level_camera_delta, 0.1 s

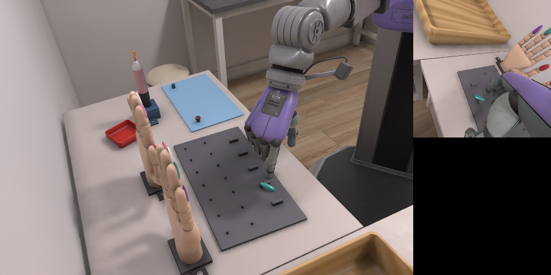R 89 454 506, 10 98 14, -59 17 -79, 43, tips 15 5 121, 15 90 121, 6 37 87, -8 31 78, -18 33 70. Base. Camera 1312, -7 61 79, 99 11 0

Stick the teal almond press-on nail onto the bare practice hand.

R501510500499499499501t501500499i500500499m500500500r500500499l500500500 B500500500
